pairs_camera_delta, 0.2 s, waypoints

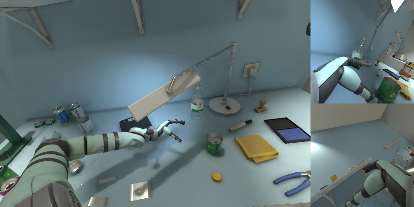R 171 -91 119, -52 -53 67, 78 -61 12, 81, tips 13 -10 103, 18 89 104, 3 90 105. L 116 123 647, 95 29 -10, -28 67 -68, 81, tips 13 10 103, 18 -89 104, 3 -90 105. Camera 565, -14 -82 -56

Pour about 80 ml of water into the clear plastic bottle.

R: position x=+0 y=+0 z=+0 rotation rx=+0.1 ry=+0.0 rz=+0.0 | L: position x=+32 y=+21 z=-3 rotation rx=-6.8 ry=-1.8 rz=+0.6 index index_x=+0 index_y=+0 index_z=+0 middle middle_x=+0 middle_y=+0 middle_z=+0
